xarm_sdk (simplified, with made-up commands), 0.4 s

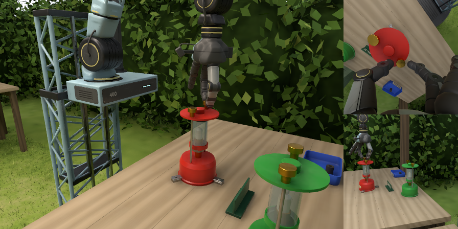R 565 -29 249, -2 0 -100, -64 77 1, 35, tips 0 -31 175, 30 125 157, 0 28 178, -30 125 157. Camera 876 -686 426, -53 79 -31, 83 56 0
arm.set_servo_cartesian([564.6, -29.3, 248.5, 179.4, -0.6, -140.3])
arm.set_gripper_position(195)
arm.move_thumb(0.0, -30.5, 175.5)
arm.move_index(30.3, 124.6, 156.7)
arm.move_middle(0.0, 27.7, 177.6)
arm.move_ring(-30.3, 124.7, 156.9)

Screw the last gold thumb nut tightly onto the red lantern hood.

arm.set_servo_cartesian([563.5, -30.0, 244.0, 179.5, -0.2, -110.8])
arm.set_gripper_position(125)
arm.move_thumb(0.0, -23.7, 176.0)
arm.move_index(30.3, 124.7, 156.7)
arm.move_middle(0.0, 20.6, 178.1)
arm.move_ring(-30.3, 123.8, 157.7)
